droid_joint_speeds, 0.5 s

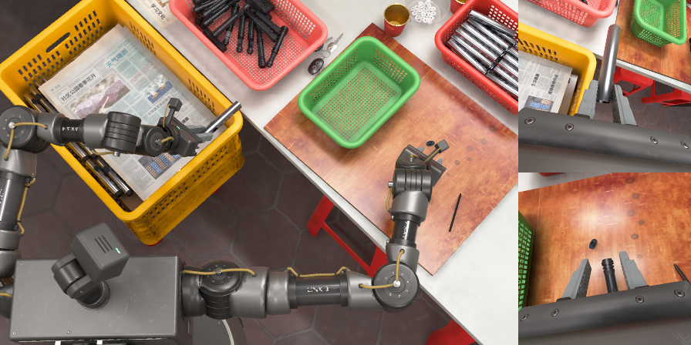R joints 61 97 -59 90 -57 -18 -63, 441 -786 72, 52 -40 -76, -62 -79 0, 45. L joints 104 -8 -79 95 -69 -17 -28, 483 -208 172, 38 -56 -74, -69 -70 18, 22. Torso joints 520. Camera -242 -405 1867, 34 3 -94, -1 -100 -4

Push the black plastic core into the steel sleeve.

[-0.11, -0.07, -0.12, -0.12, 0.24, 0.02, -0.07, 0.59, 0.00, 0.00, 0.00, 0.00, 0.00, 0.00, 0.00, 1.00, 0.000]
